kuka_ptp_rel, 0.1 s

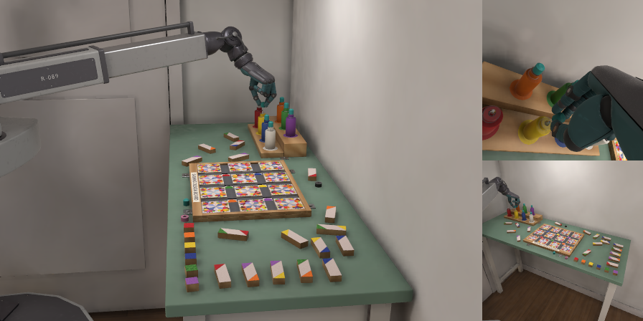R joints -42 96 301 -28 -71 51, 742 523 125, 0 0 -100, 100 -10 0, 8, tips 15 37 121, 24 58 122, 6 61 122, -8 29 68, -17 31 60. Torso joints 550. Base. Camera 988 -1243 557, -17 93 -34, 98 18 0

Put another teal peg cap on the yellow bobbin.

PTP_REL {A1 -0.05, A2 -0.23, A3 0.0, A4 -0.06, A5 0.18, A6 0.17}
GRIP(0.0)
